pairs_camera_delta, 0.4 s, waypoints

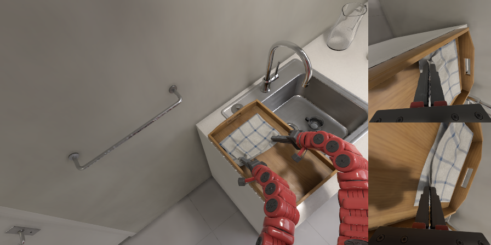R 405 74 1012, -41 2 91, -68 -67 -29, 2. L 261 168 991, -17 -16 97, -41 -89 -22, 3. Camera 1924, -20 -49 -85

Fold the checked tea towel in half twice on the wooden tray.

R: position x=-38 y=-44 z=-25 rotation rx=+3.6 ry=-3.8 rz=-0.3 grip=-2 | L: position x=-40 y=-46 z=-17 rotation rx=+3.9 ry=-2.5 rz=-1.2 grip=-2
